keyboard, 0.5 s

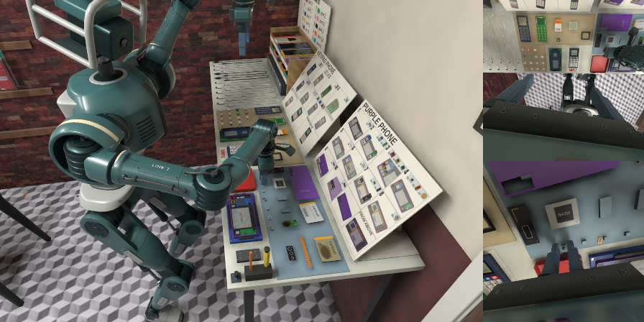R 62 752 779, 0 100 0, 12 0 -99, 16. L 3 375 1029, 0 100 0, -11 0 -99, 110. Base. Camera 776, -1 65 76, 100 2 0

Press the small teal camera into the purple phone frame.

R> f2 x1
